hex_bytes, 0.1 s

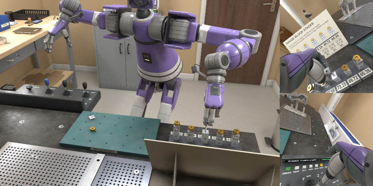R -409 422 1243, 0 100 0, -73 0 -68, 96, tips 15 -12 123, 21 106 124, 4 106 125, -13 107 122. L 249 564 801, 0 100 1, 19 -1 98, 19, tips 15 -30 124, 24 -64 125, 6 -64 125, -10 -43 55. Camera 695, -1 48 87, 100 1 0

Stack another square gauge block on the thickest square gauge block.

80080080080080080000080080080080080080080080080080080080080D800819800800800F33800800800800800800800800800800800800
